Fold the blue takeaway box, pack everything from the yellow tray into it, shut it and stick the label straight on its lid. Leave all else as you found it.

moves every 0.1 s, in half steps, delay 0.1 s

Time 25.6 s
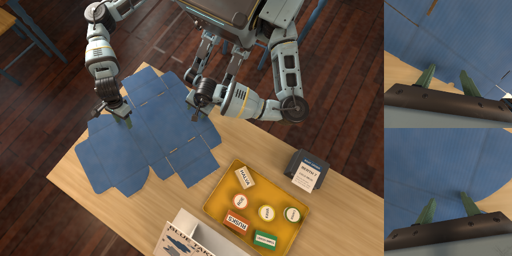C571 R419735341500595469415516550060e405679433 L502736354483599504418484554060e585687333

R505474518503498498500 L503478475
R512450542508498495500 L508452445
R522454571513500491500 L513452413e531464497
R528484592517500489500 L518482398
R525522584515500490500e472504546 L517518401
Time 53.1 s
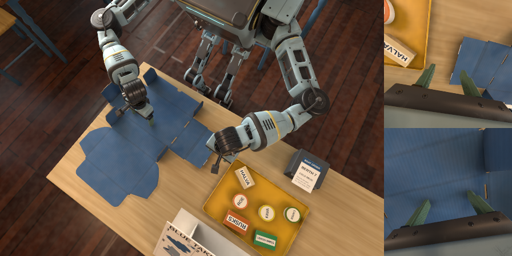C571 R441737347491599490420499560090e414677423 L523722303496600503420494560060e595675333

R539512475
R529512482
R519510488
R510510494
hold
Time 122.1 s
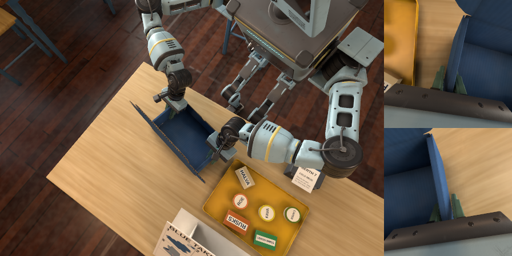C571 R469735350469591472431500573018e457667434 L517734299468590469431500572017e599658285

R493520497 L498514497
R495510496496500505500 L500520496499498498500
R496500493 L500528496
R497494495e500492500 L500534496e489510502
R498490494497500502500e500488500 L501538494499500498500
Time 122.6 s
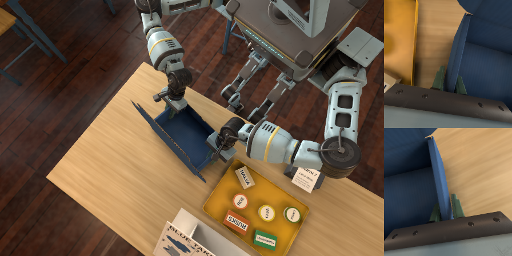C571 R468734350469590471431500573018e457667435 L517735299469590469431500572017e599659285

L500542493
R498498497 L500542493
hold
L499542491
hold
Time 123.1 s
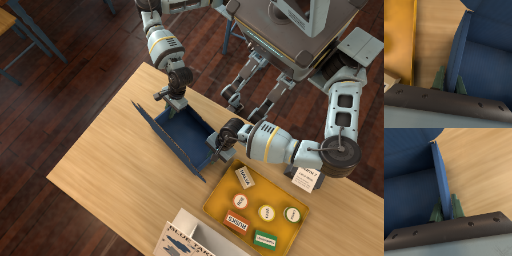C571 R469732350468590469431500573018e457665435 L517735300470591471431500572017e598658285

hold
hold
R497504495
R496506493
R496506493
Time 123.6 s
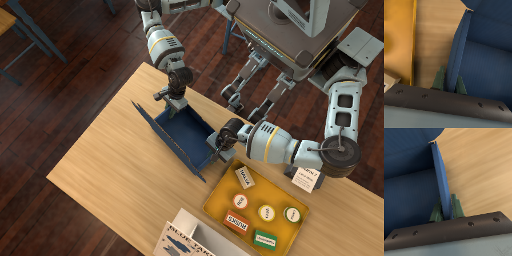C571 R468732350468590469431500573018e457665435 L517736300470591472431500572017e598658285

hold
hold
R498458497504500495522 L496502490493500504540
R497414499509500492500 L495460492496502505540
R500392504511502491500e504440502 L495412492500502500540e515454502
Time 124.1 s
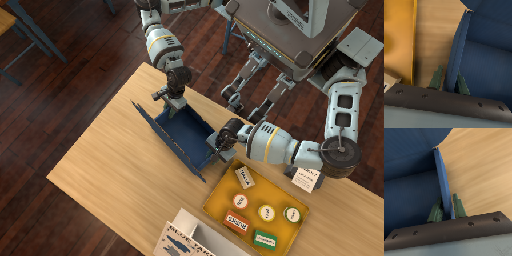C571 R468727349470591471431500573031e457664435 L517734299470591472431500573033e599658285

R506396513509500492500e505442508 L504386495506498494534e516436506
R502404525506490494500e501452528 L520398487510482494500e522446505
R495420537505476497500 L537430476512464492500e529464501
R482440531502462499500 L549470469511450495500e525484498
R471454521502450499500 L552494467510442496500e526494496
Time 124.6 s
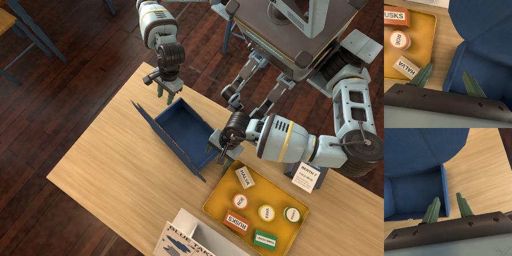C571 R468701355478594474423500564040e457651441 L522711295479594475420498560074e604646286

R465466515503444501500 L555508467508440497500e527500494
R464466511501444502500 L555508467508442497500
R465470513503444501500 L558508468508442497500
R465468515503444501500 L558508468508440497500
R465468515502444499500 L556510469508440497500
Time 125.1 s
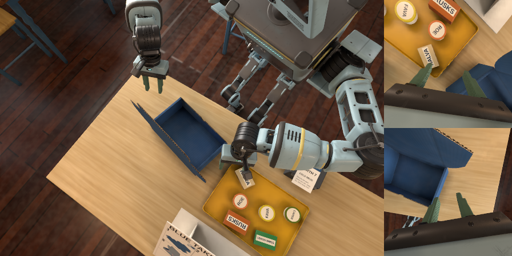C571 R459692359493595469402499518040e456651452 L537712286496597474400498508074e612646284

R463468516500444500500e499498510 L554514470506442498500e533504496
R465468515501444502500e502494503 L548532474506448498500e527508494
R463468516501444502500e501492494 L541546479506456498500
R463468516503444501500 L525536487503474498500
R463468516503444501500 L508514495
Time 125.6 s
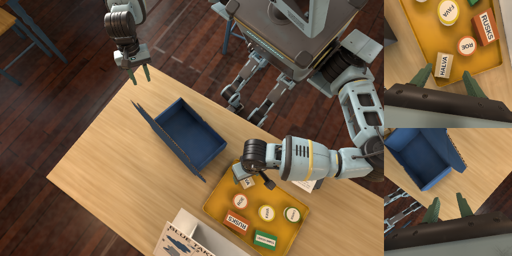C571 R449683364510595471406499467040e456650454 L550720279508598481408500461074e620649283

R464468518501444502500
R464470518501448502500
R479482511501468502500
hold
hold
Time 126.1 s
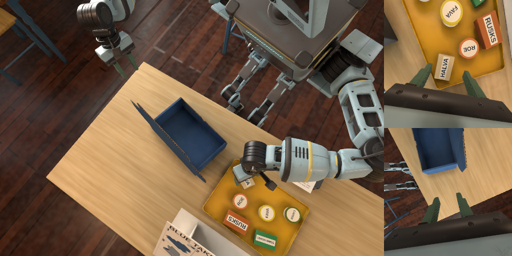C571 R441676369520595478427500432040e456649448 L550720279509598481408500460074e620650282

hold
R500500500500500500500
L501500502
L502498503
hold
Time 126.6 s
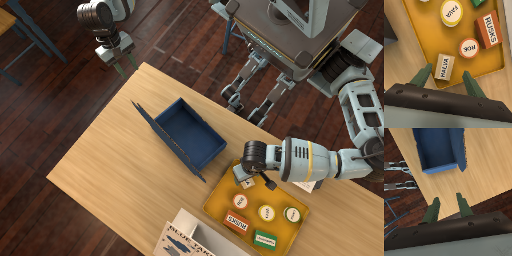C571 R441676369520596478427500432040e456649448 L550720279509598481408500461074e620650282

hold
L502502499
L511510495500498500500
L520520490
L516534492500498500500
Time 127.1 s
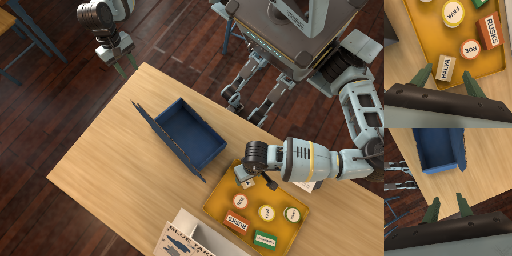C571 R441676369520596478427500432040e456649448 L552721279509598481408500460074e621650282

L505546497
L500550500
L500548500
L500536500
L500522500
